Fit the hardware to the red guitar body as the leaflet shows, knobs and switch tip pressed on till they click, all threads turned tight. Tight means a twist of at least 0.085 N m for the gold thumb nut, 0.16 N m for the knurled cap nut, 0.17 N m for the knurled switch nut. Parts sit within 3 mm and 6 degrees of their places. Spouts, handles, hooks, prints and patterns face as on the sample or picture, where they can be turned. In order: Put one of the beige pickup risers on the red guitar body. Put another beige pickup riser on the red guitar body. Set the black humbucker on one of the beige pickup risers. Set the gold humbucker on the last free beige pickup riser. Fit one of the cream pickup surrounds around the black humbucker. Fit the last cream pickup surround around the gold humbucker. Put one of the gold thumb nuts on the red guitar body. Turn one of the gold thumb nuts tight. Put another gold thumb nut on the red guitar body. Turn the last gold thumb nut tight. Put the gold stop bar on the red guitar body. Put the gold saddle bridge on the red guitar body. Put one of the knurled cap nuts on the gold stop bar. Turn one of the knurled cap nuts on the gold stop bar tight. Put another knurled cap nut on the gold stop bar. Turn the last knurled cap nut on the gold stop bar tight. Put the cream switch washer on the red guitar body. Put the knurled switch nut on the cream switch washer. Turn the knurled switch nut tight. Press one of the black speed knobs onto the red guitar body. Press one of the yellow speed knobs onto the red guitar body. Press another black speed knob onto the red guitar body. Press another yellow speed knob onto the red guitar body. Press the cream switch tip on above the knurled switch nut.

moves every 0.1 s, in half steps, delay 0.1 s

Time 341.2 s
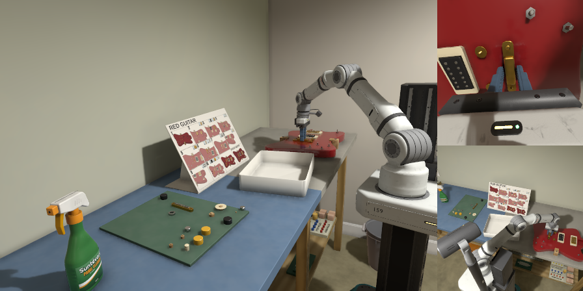C515 R614607661500600500447500415025e634517576

R454448445
R430452423502502502500
R419460410502502502497
R415468402
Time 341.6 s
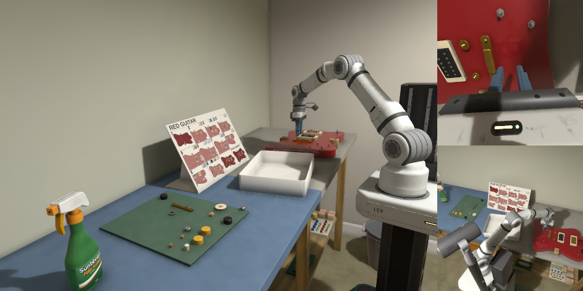C515 R603597649499600501447500415025e632508568

R413474400
R411480400500502502500
R410482398
R412482398
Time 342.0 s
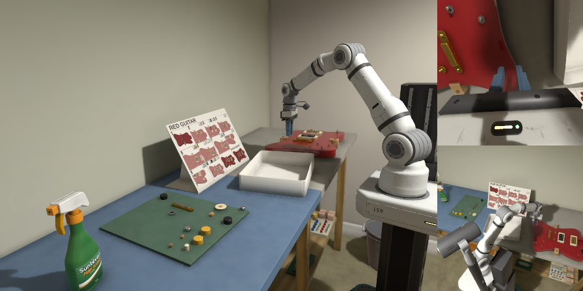C515 R585592629499600502446501416022e626497554

R412484398498500502500
R411486400
R411486400500502502500
R411488400
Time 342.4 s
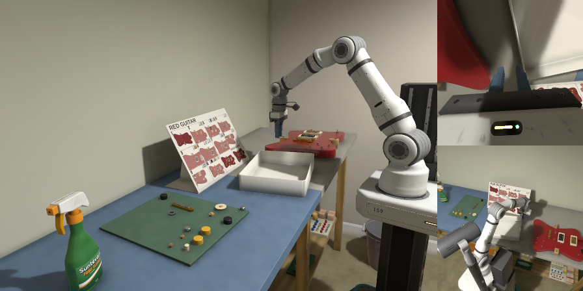C515 R567589609498600502446500416022e620492542

R410490398500502502500
R410492398
R410494398500500502500
R413496400500500502500
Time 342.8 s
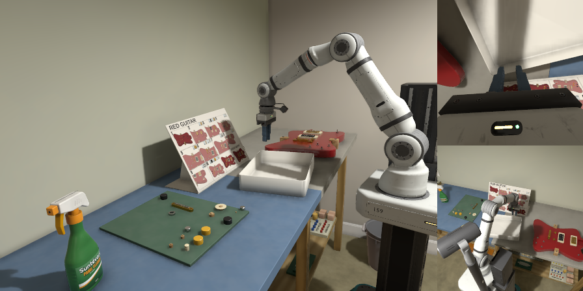C515 R549587588498600502445501417022e615489532

R412500398
R411504400500502502500
R410508398
R411512400500502502500
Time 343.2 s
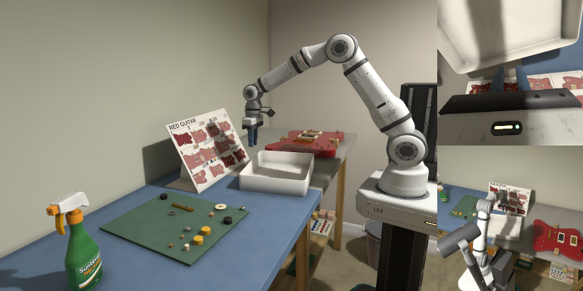C515 R530588567497600503444501417022e607490524

R411514400
R413518400500500504500
R413520400
R413520400
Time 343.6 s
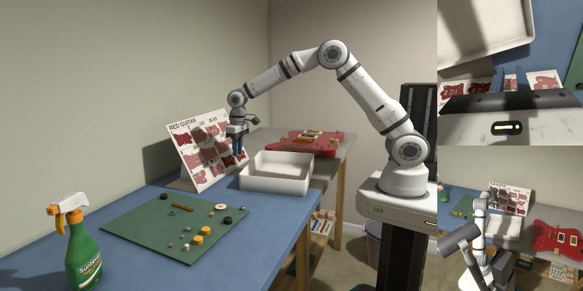C515 R512591547496600504443501418022e597495517

R411524400500502502500
R411524400
R413524400
R413526402
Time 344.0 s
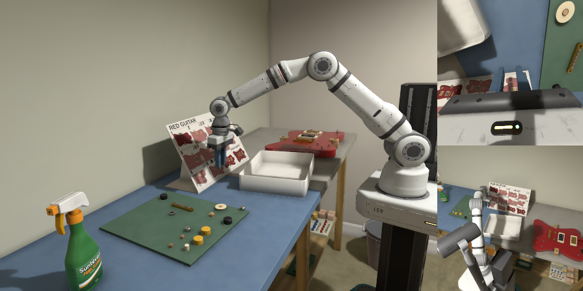C515 R494595527495600505442501418022e585503509

R413530402500502502500
R415532402
R415532404500502504500
R421534411
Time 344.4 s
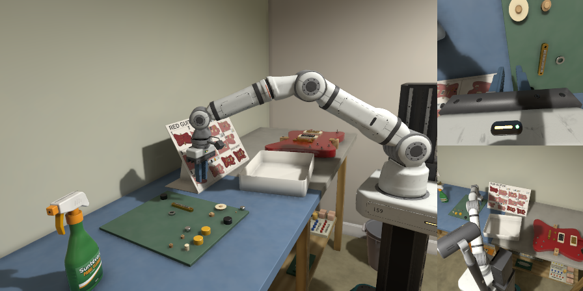C515 R476601507495600505442501419022e571518500

R434534425
R452534445
R469530466500500502500
R485518483
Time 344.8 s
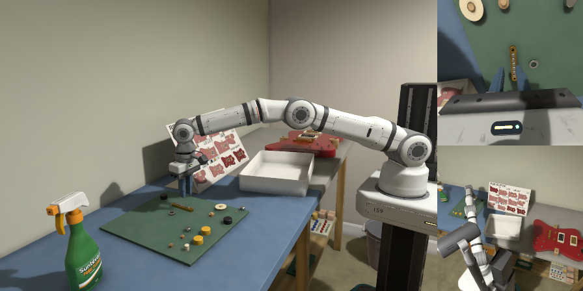C515 R464609493494600505441500419022e561539492

hold
hold
hold
hold
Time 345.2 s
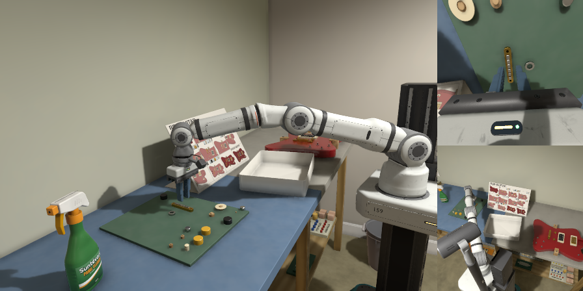C515 R463610491493600505441500419022e559543491

hold
R500510504
R498522506
R498534506
R498538504500502500500
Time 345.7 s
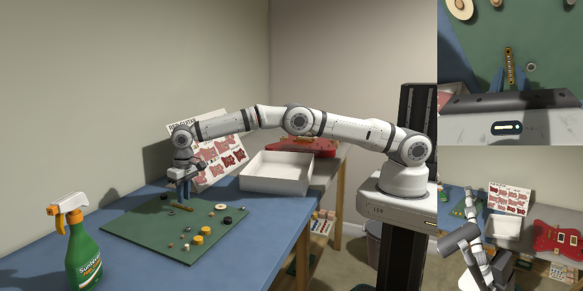C515 R462613492493600505441500419022e559544492

R500534502
R500524500
R500512500
hold
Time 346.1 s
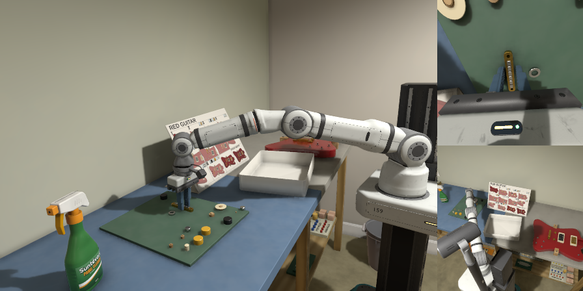C515 R462619492493600505441500420022e558547492

hold
hold
R500498500500500500487
hold
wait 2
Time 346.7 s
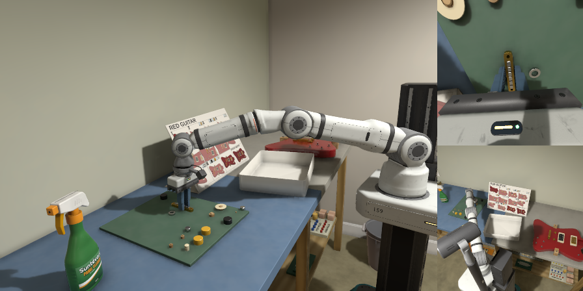C515 R462619492493600505441500420015e558547492

hold
R502500500500500500494
R502500500500500500504
hold
hold
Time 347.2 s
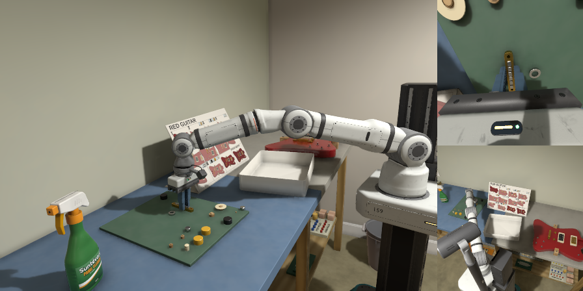C515 R462619492493600505441500420015e559546492

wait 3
R500482500
R502460504
R518438521
R539432545500498500500
R561436570
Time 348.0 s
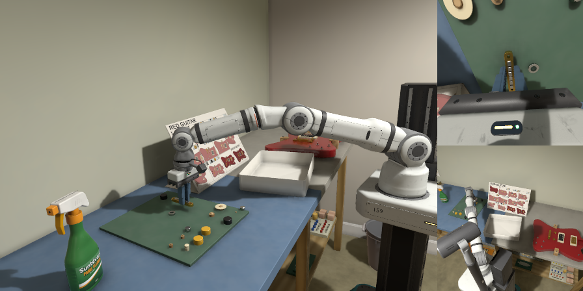C515 R464613494493600505441500419015e560541492

R576444585
R585454594
R587458598
R587464598500498500500
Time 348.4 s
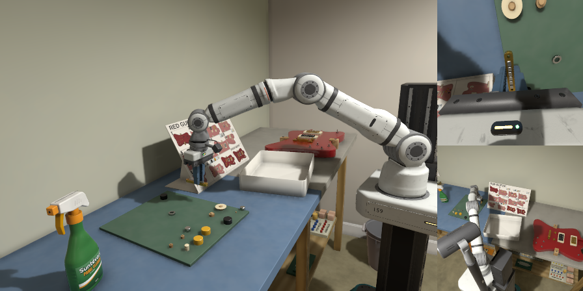C515 R478601510493600505441500419015e572518500

R587466598
R589468600
R589470600
R587472600500498498500
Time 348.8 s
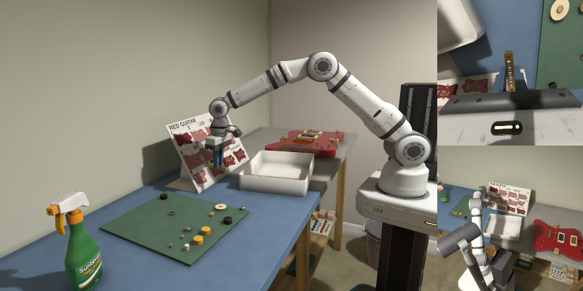C515 R496594530492600505442499418015e586502509

R587474598
R587474600
R589476600
R589478600502498500500
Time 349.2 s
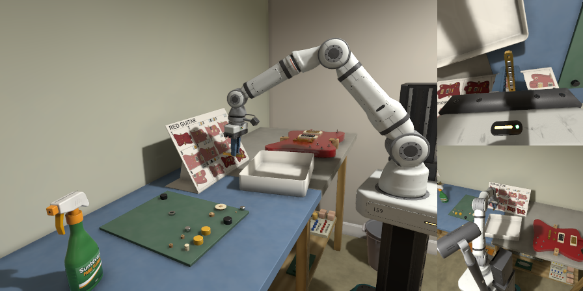C515 R514589550492600504443499418015e599493517

R589482600
R589484600
R589488600
R588492602
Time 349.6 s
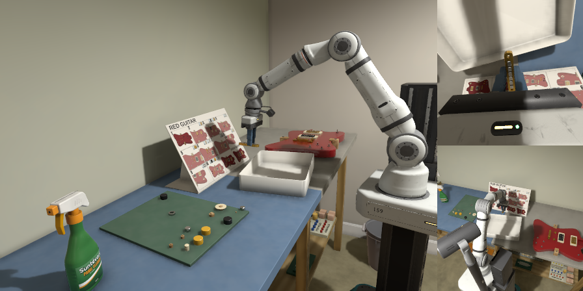C515 R533585570492600505444499417015e610488523

R590496602500498498500
R590500602
R590502602
R587506600
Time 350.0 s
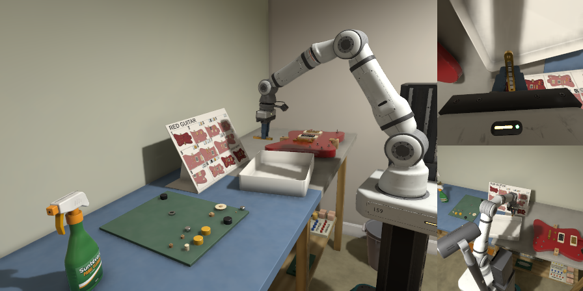C515 R551584591492600504445499417015e618487530

R587508600502498500500
R589510600
R590512602
R590512602
